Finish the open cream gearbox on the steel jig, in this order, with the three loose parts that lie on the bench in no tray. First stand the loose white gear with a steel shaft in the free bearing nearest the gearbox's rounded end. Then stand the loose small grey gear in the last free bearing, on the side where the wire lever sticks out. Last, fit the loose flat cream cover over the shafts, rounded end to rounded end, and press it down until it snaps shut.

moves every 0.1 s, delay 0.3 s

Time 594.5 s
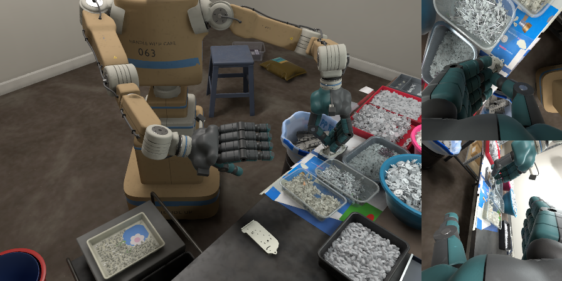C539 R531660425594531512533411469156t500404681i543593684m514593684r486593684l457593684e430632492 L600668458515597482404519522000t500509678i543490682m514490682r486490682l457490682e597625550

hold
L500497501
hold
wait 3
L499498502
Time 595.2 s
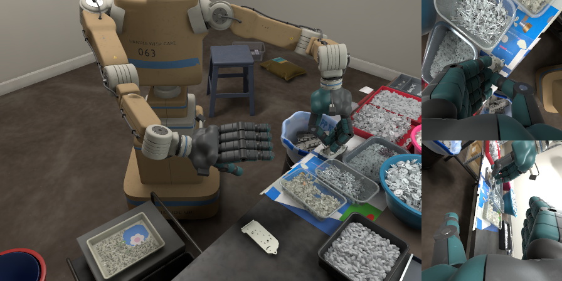C539 R531660425594531512533411469156t500404681i543593684m514593684r486593684l457593684e430632492 L600668457515597482404519522000t500509678i543490682m514490682r486490682l457490682e597625549

hold
hold
hold
hold
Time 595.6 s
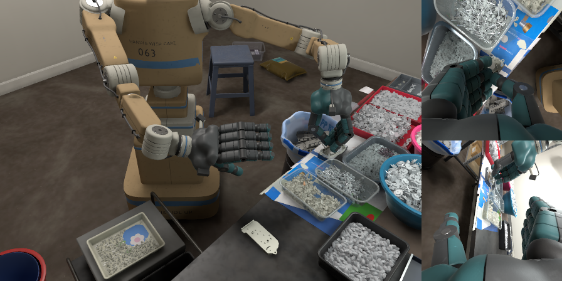C539 R531660425594531512533411469156t500404681i543593684m514593684r486593684l457593684e430632492 L600668457515597482404519522000t500509678i543490682m514490682r486490682l457490682e597625549

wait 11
L498498502
hold
hold
hold
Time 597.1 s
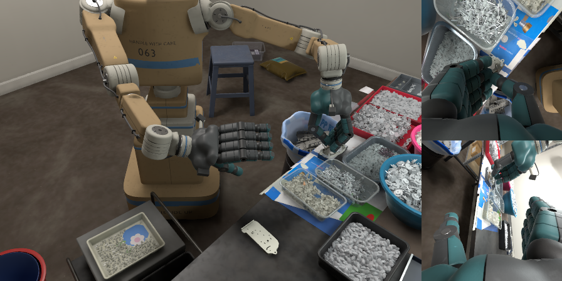C539 R531660425594531512533411469156t500404681i543593684m514593684r486593684l457593684e430632492 L600668457515597482404519522000t500509678i543490682m514490682r486490682l457490682e597625549

hold
hold
hold
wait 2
L500497501
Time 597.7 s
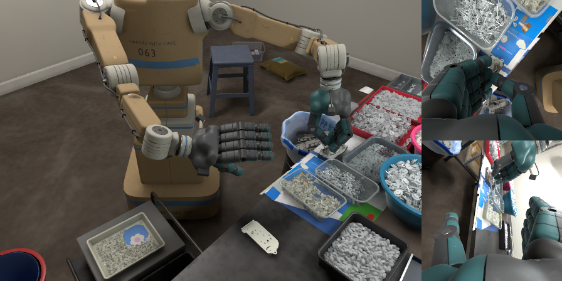C539 R531660425594531512533411469156t500404681i543593684m514593684r486593684l457593684e430632492 L600668458515597482404519522000t500509678i543490682m514490682r486490682l457490682e597625550

L500496501
L499494502
L499492503
R497496506 L499490503
L499490503
L500489503
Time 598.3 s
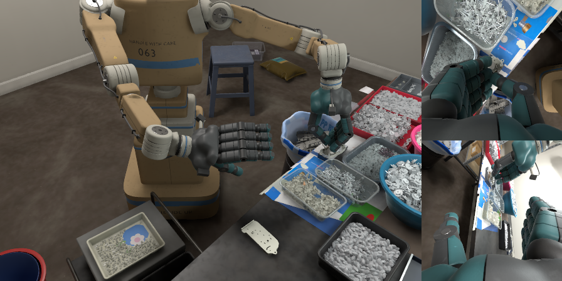C539 R531660425594531512533411469156t500404681i543593684m514593684r486593684l457593684e430632492 L600667457515597482404519522000t500509678i543490682m514490682r486490682l457490682e597625549

L500489503
L500490503
L499492503
L499494503
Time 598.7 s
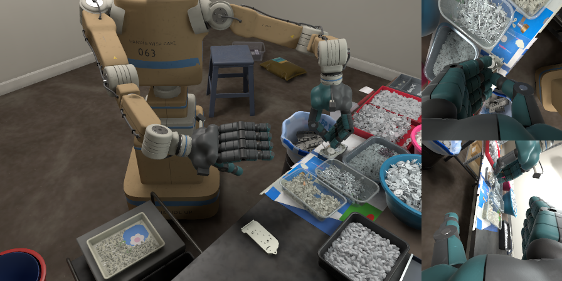C539 R531660425594531512533411469156t500404681i543593684m514593684r486593684l457593684e430632492 L600664458515597482404519522000t500509678i543490682m514490682r486490682l457490682e597622550

hold
L500497502
hold
hold
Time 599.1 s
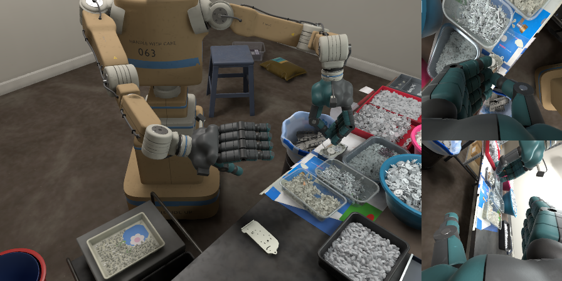C539 R531660425594531512533411469156t500404681i543593684m514593684r486593684l457593684e430632492 L600661459515597482404519522000t500509678i543490682m514490682r486490682l457490682e598620550

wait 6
L499498502500499500500
L499498502500498500500
L499497502499495501500
L499497502498492503500
L500498503498489504500
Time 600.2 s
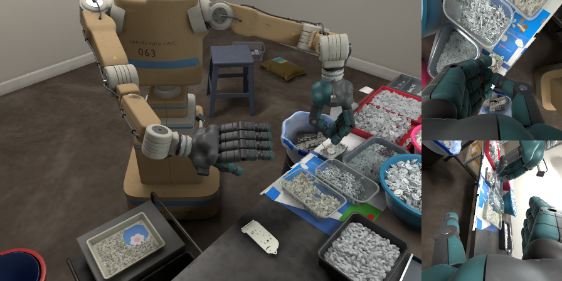C539 R531660425594531512533411469156t500404681i543593684m514593684r486593684l457593684e430632492 L600661459515597482404519522000t500509678i543490682m514490682r486490682l457490682e598620550

L499498503498487504500
L499498502497485505500
L499498502496484505500
L499498502496484505500
